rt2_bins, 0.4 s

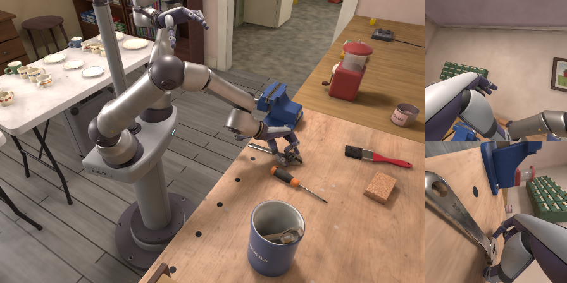R 671 -63 17, 66 -29 -69, 49 87 11, 36, tips 14 11 136, 26 92 139, 5 36 98, -11 31 88. L 241 71 370, 65 -66 -37, -73 -41 -55, 106, tips 17 12 136, 28 -115 137, 6 -116 138, -18 -116 134. Camera 621 -857 739, -23 72 -66, 96 29 0

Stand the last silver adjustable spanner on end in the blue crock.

0 128 128 127 128 128 128 168 130 125 128 128 129 128 128 128 129 128 128 129 128 128 128 128 128 128 0 128 128 128 128 128 128 128 128 128 128 128 128
